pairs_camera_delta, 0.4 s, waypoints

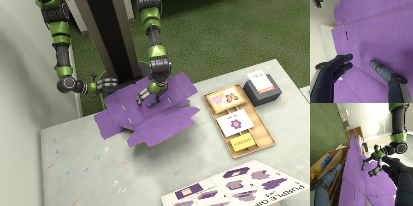R -194 -81 1120, 100 -7 1, -1 -31 -95, 95, tips 0 -56 146, 12 56 146, -12 56 146. L -48 6 1068, -54 68 50, 75 12 65, 38, tips 0 27 145, 12 -28 147, -12 -28 147. Base. Camera 974, -8 -47 -88

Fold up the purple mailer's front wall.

R: position x=+2 y=+9 z=+12 rotation rx=-1.6 ry=+0.0 rz=-1.0 grip=-11 thumb thumb_x=+0 thumb_y=+5 thumb_z=+0 index index_x=+0 index_y=-6 index_z=+0 middle middle_x=+0 middle_y=-6 middle_z=+0 | L: position x=-1 y=+2 z=+6 rotation rx=+0.2 ry=+0.1 rz=-0.1 grip=+17 thumb thumb_x=+0 thumb_y=+17 thumb_z=+2 index index_x=+0 index_y=+0 index_z=+0 middle middle_x=+0 middle_y=+0 middle_z=+0 | base forward=+0 left=+0 turn_left=+0.0
